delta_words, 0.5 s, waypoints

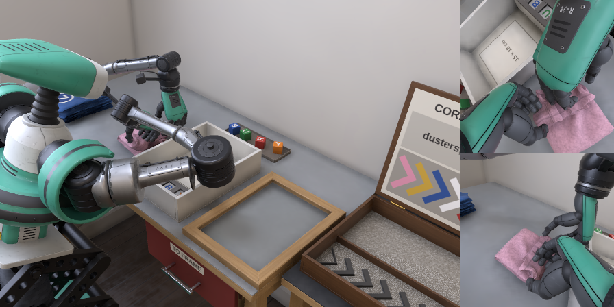R -279 806 1283, -31 92 24, 61 -1 79, 32, tips 15 24 124, 21 70 125, 4 70 125, -13 70 122, -28 72 109. L -207 807 1348, -40 85 35, -54 -52 66, 31, tips 15 -24 124, 21 -70 125, 4 -70 126, -12 -70 121, -28 -72 109. Base. Camera 873, 1 56 83, 100 -2 0

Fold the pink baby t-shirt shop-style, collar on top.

R right 1 up 48 away 7 tipnear 5 ccw 6 tipright 8 open 1t500499500i500500500r500500500l500500500 L left 4 up 58 away 28 tipnear 7 ccw 6 tipright 12 close 1t500500500i500499500m500499500r500500500l500500500 B500500500
